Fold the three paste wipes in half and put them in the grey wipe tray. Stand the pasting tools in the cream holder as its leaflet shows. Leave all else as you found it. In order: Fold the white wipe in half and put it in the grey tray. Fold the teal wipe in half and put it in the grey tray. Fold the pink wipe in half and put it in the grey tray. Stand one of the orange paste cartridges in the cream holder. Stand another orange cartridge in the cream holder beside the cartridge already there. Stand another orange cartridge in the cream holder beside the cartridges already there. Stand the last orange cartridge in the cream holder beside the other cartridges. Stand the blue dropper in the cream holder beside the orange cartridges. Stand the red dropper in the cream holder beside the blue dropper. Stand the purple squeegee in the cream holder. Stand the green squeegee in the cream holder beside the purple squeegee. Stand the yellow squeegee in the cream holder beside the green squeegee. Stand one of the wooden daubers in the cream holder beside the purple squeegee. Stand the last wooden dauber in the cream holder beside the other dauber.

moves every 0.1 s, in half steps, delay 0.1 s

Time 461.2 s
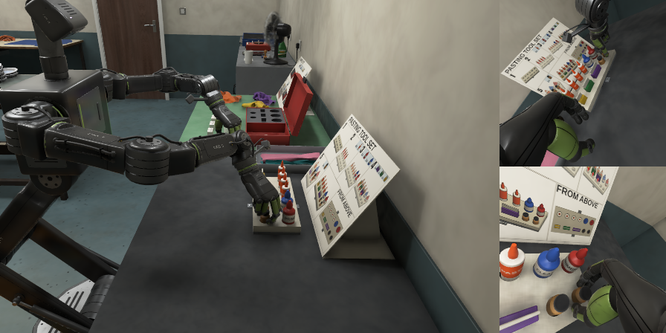C526 R514643466500600501571501430029t515526624i524569625m506570625r490541558l478542552e445582424 L481623545501600498422502562033t515477625i524429625m506428625r490460566l479461559e416584621

Rr500500503l501498505
Rr500500502
Rr500500502
Rr500500502l500500502
Rt500499501r500500502
Rr500500502
hold
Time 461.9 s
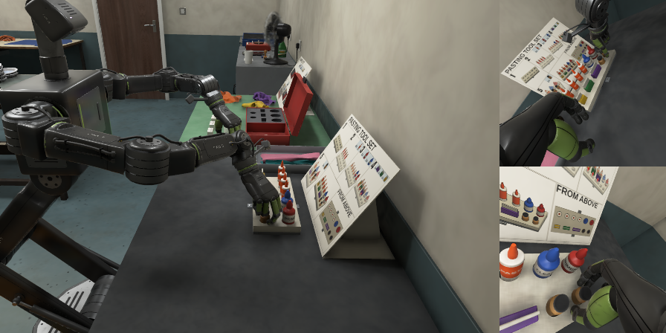C526 R514643466500600501571501430035t515522624i524572625m506571625r490541565l479539559e445582424 L481623545501600498422502562033t515477625i524429625m506428625r490460566l479461559e416584621

hold
hold
R498498498
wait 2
R498484498 Lt500503500i500497500m500498500
R498470498t500499500m500501501 Lt500506500i500494500m500495500
R496456498 Lt500507500i500494500m500494500
R494450496500498500500t500497499i500503500m500503500 L496494500i500496500
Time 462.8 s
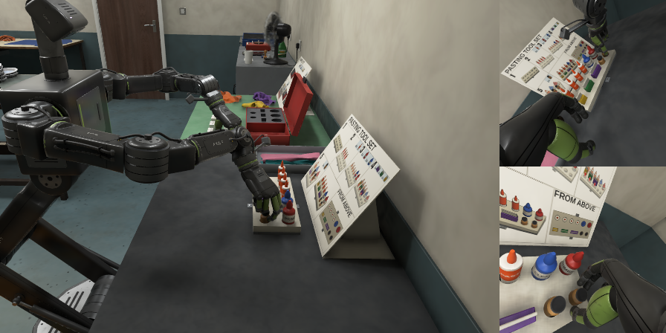C526 R514638465501600501571501430037t515521625i524572625m506572626r490541566l479539560e445580423 L481623545501600498422502562043t514482625i524424625m506424625r490460566l479461559e416584621

R486446494500492500500t500498500e496470480 L496490504t501507500i500493500m500493500
R478446490500484500500t500496500i500505501m500504500e488466468 L498486506t501505500i500495500m500496500
R474454488500480500500i500503500m500503500 L498484506t500507500i500493500m500493500
R472464488500478500500t500495500i500505500m500505500 L498484506500498500500
R474470488502476500500 L500488508502496500500t500506500i500495500m500494500
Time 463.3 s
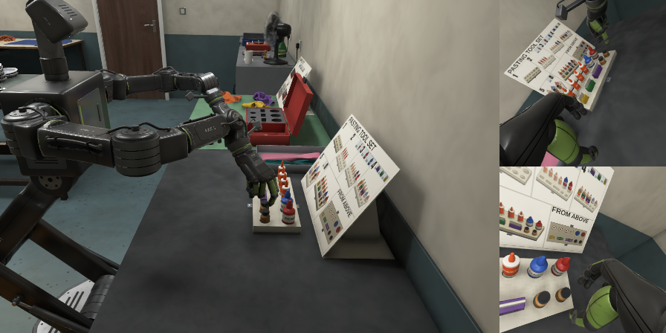C526 R509626463501600501580500440047t515516624i524578625m506577625r490541566l479539560e441573415 L481620547501600498422502562060t515491625i524415625m506415625r490460566l479461559e415583622

R474472486502474500500t500495500i500505500m500505500 L498490508502494500500t500505500i500495500m500495500
R472476486500472502500t500496500m500504500 L498490508502492500500t500505500m500496500
R472478486500470502500t500495500i500504500m500505500 L498490508502492502500t500505500i500495500m500496500
R474480488500470500500t500495500i500504500m500504500 L498492508502492502500m500497500
R474480488502470500500t500495500i500505500m500505500 L498492508500490500500t500504500i500496500m500496500
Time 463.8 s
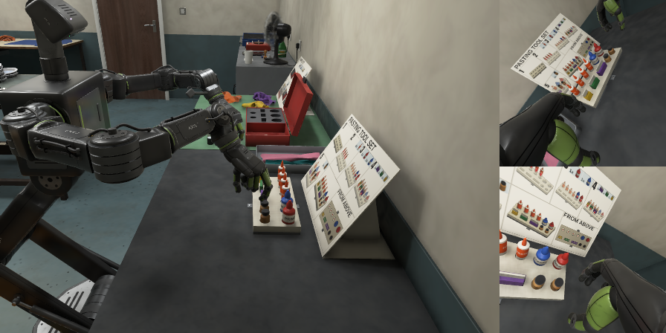C526 R503620460500600501592501461059t515510624i524583625m506584625r490541566l479539560e436571405 L481618549500600499418500557073t515497625i524409625m506409625r490460566l479461559e414582622

R474484488502468500500t500495500i500505500m500505500 L498490508500490500500
R476486488500468500500t500495500i500505500m500505500e470492462 L498490508502492500500t500504500i500496500m500496500
R476488490500470500500t500495500i500505500m500504500 L498490510502494500500
R478486492502472500500t500495500i500505500m500505500 L498492510500494500500t500504500i500496500m500496500
R478488492502472500500t500496500i500504500m500504500 L498494508500494500500t500502500
